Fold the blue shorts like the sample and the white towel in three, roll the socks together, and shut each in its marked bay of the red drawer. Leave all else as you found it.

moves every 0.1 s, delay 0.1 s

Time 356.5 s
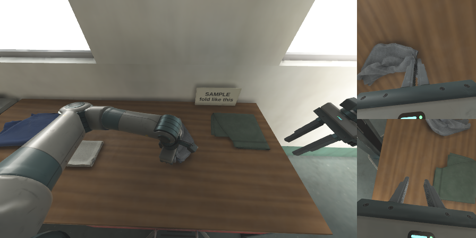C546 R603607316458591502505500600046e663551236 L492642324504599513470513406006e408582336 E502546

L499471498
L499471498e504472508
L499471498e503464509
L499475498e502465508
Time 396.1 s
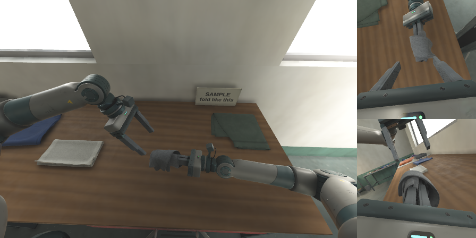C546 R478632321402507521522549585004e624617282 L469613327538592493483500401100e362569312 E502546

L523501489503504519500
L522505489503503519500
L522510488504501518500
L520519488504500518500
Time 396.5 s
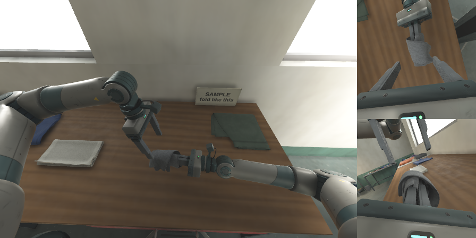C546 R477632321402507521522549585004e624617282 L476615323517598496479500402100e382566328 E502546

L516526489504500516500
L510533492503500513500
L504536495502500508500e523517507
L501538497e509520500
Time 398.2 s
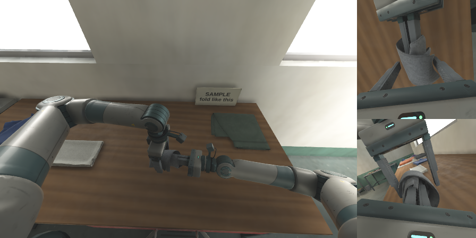C546 R477632321402507521522549585004e624617282 L480638321500600500480500402100e397576333 E502546

hold
hold
L499499498500500500497
hold
L499499497500500500497
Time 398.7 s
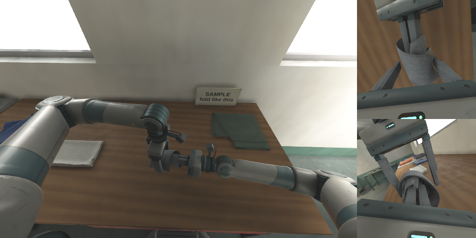C546 R477632321402507521522549585004e624617282 L480638321500600500480500402097e397576333 E502546

hold
L500499497500500500497
hold
L500500498500500500497
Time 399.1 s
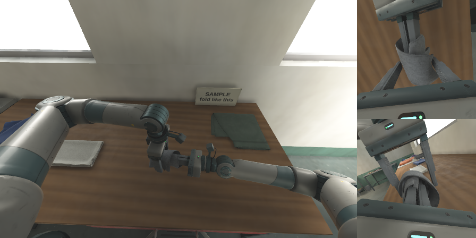C546 R477632321402507521522549585004e624617282 L480638320500600500480500402089e397576333 E502546

L499500498
L499500498500500500497
L499499498
L500499499500500500497
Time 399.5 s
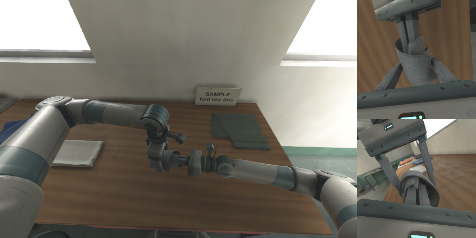C546 R477632321402507521522549585004e624617282 L480638320500600500480500402083e397577333 E502546

L500499499
L500499499500500500497
hold
L500499499500500500497
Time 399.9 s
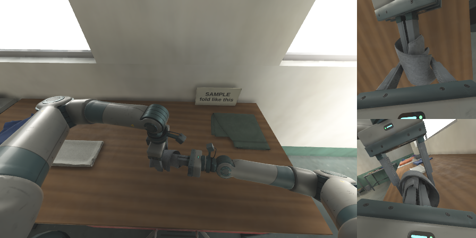C546 R477632321402507521522549585004e624617282 L480638320500600500480500402080e397577333 E502546

hold
L500499499500500500497
hold
L499499499500500500497
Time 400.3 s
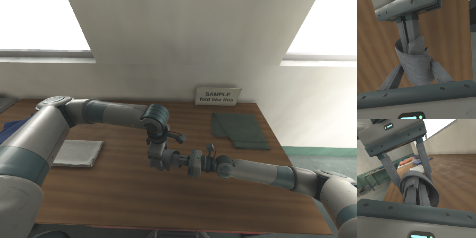C546 R477632321402507521522549585004e624617282 L480638320500600500480500402071e397577333 E502546

hold
L499499499500500500497
hold
L500500499500500500497
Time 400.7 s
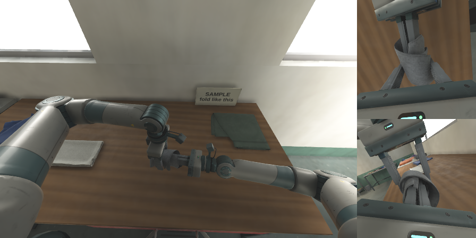C546 R477632321402507521522549585004e624617282 L480638320500600500480500402068e397577333 E502546

hold
L500500499501500500497
hold
L500499499500500500497
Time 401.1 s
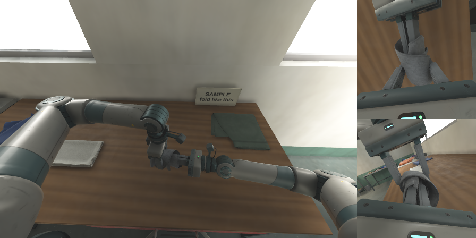C546 R477632321402507521521549585004e624617282 L480638320500600500480500402059e397577333 E502546

hold
L500499499500500500497
hold
L499499498500501500497
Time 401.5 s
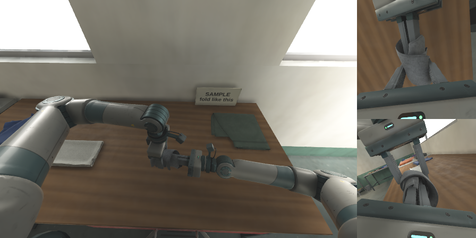C546 R477632321402507521521549585004e624617282 L480638320500600500480500402055e397577333 E502546

hold
hold
L500499498500500500500
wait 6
R499499499500500500510
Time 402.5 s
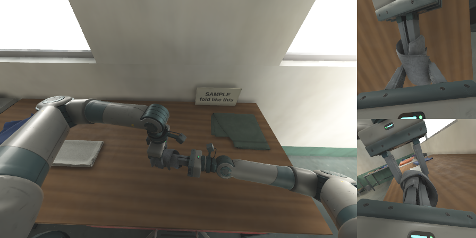C546 R477632321402507521521549585004e624617282 L480638320500600500479500402055e397577333 E502546

R499499499500500500508
hold
hold
hold
L499499498500500500508
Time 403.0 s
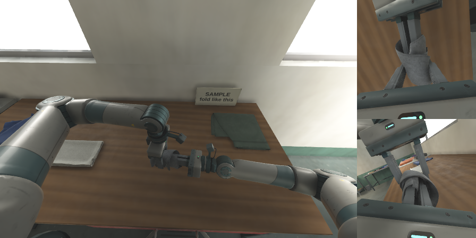C546 R477632321402507520521549585009e624617283 L480638320500600500479500402058e397577333 E502546

hold
L499500499500500500508
hold
R500499500 L500499498
L500499498
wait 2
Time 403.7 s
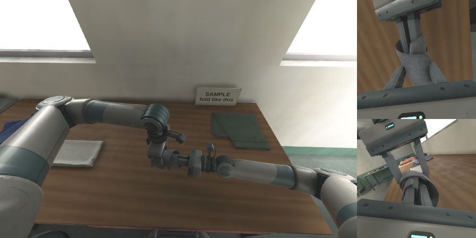C546 R477632321402507520521549585009e624616283 L480638320500600500480499402058e397577333 E502546

hold
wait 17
R501499499e500503496
R503499499e500509488
R506498498e502512481
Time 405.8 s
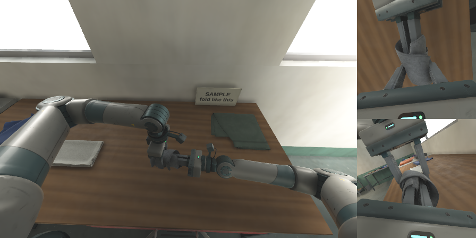C546 R478632321402507520521549585009e624617282 L480638320500600499479500402058e397577333 E502546

R509498497
R511498496
R512498496
R512498496
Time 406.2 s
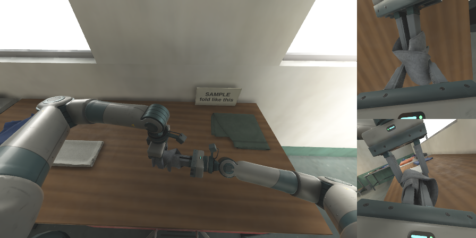C546 R481632320402507520521549585011e625620275 L480638320500600500479500402056e397577333 E502546

R512498496
R511498496 L498500499500500500508
R511498497
R511499496 L499499499500500500508
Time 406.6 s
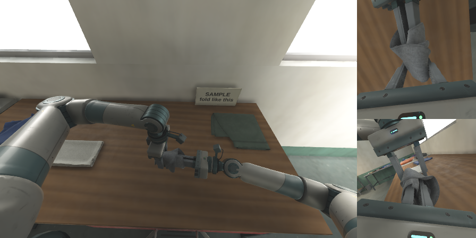C546 R484631319402507521521549585012e627621270 L480638320500600500479500402055e397577333 E502546

R510498497
R509498496 L500499499501500500497
R506498497
L500500499500500500497
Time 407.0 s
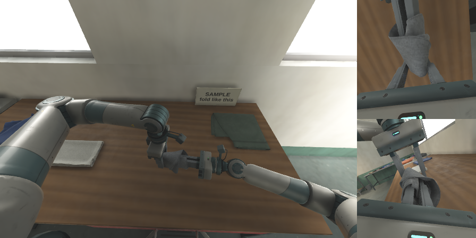C546 R488631318402507521521549585012e629622266 L480638320500600500479500402050e397577333 E502546

L499499499500500500500
R500499499 L499499499500500500497
hold
L500499499500500500497
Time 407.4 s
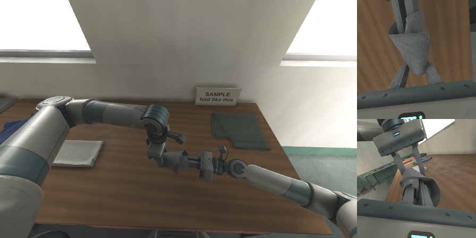C546 R488631318402507521521549585012e629622265 L480638320500600500479500402044e397577333 E502546

hold
L500499500500500500497
hold
L499500499500500500497
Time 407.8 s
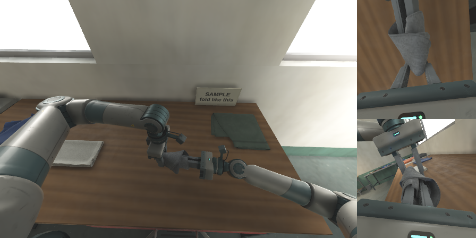C546 R488631318402507521521549585012e629622265 L480638320500600500479500402038e397577333 E502546

L499500499
L500500499500500500497
L500499499
L500499499500500500497
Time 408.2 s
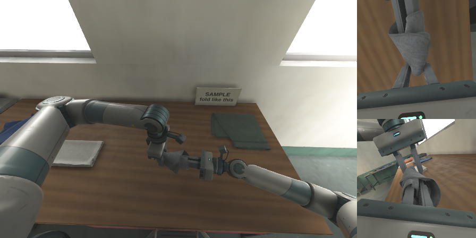C546 R488631318402507521521549585012e629622265 L480638320500600500479500402033e397577333 E502546

hold
L499499499500500500497
hold
L499499499500500500497
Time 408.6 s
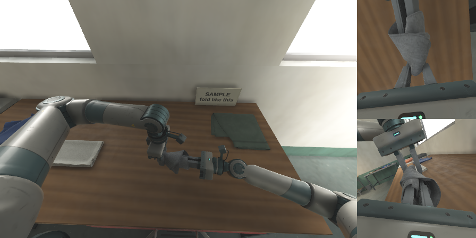C546 R488631318402507521521549585012e629622265 L480638320500600500479500402025e397577333 E502546

hold
L500499499500500499497
hold
L500500499501500500497
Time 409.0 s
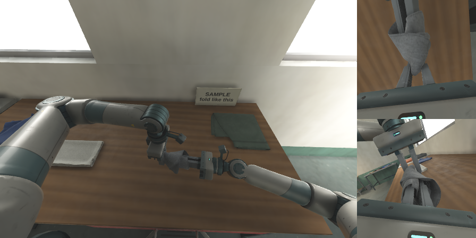C546 R488631318402507521521549585012e629622265 L480638320500600500479500402022e396577333 E502546

hold
L500500499500500500497
hold
hold
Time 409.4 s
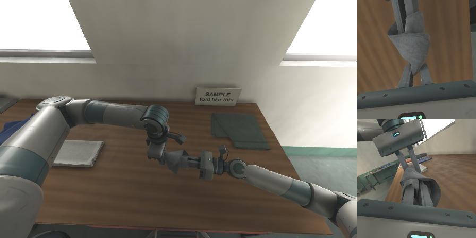C546 R488631318402507521521549585012e629622265 L480638320500600500479500402018e396577333 E502546

L499499499
hold
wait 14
L500499499500500500540
L500499499500500500540
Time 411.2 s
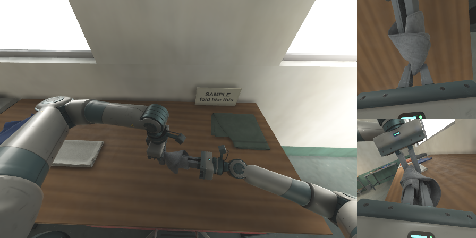C546 R488631318402507521521549585012e629622265 L480638320500600500479500402026e396577333 E502546

L500499499500500500540
hold
hold
hold
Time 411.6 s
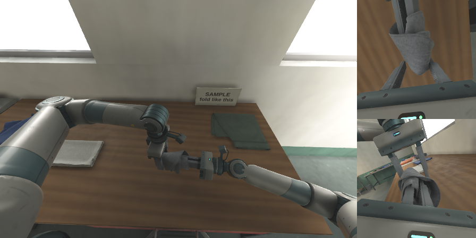C546 R488631318402507521521549585012e629622265 L480638320500600499479500402066e396577333 E502546

hold
hold
hold
hold
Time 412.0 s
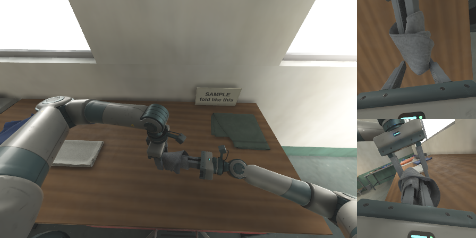C546 R488631318402507521521549585012e629622265 L480638320500600499479500402066e396577333 E502546

hold
hold
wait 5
L504501499501500500500
L508502498
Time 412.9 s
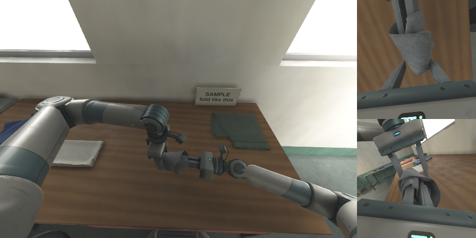C546 R488631318402507521521549585012e629622265 L481638320500600500479500402066e397577333 E502546

L512503498
L513503498
L510502498
hold
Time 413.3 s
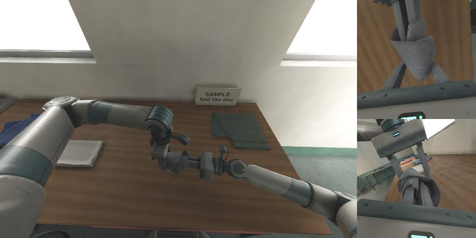C546 R488631318402507521521549585012e629622265 L484639319500600500479500402066e401578335 E502546

hold
hold
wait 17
L499499499500500500495
hold
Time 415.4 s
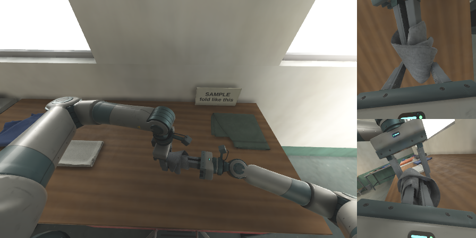C546 R488631318402507521521549585012e629622265 L485640319500600500479500402066e402578335 E502546

hold
L500499499500500500495
hold
L500499500501500500495
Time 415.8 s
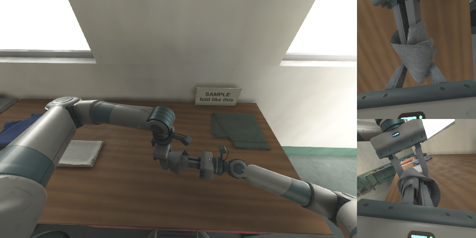C546 R488631318402507521521549585012e629622265 L485639319500600500479500402056e402578335 E502546

hold
L499499499500500500495
hold
L500499499500499500495
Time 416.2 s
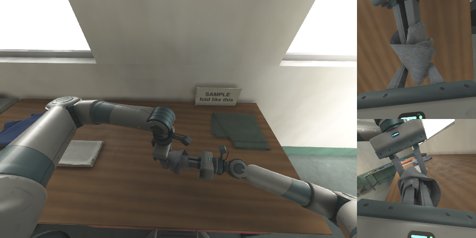C546 R488631318402507521521549585010e629622265 L484639319500600500479500402046e402578335 E502546

hold
L500500500500500500495
hold
L500499499500500500495
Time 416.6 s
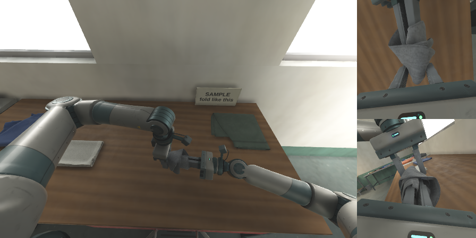C546 R489631318402507521522549585010e629622265 L484640319500600500479500402044e402578335 E502546

hold
L501499499500500500495
hold
L501499499500500500495
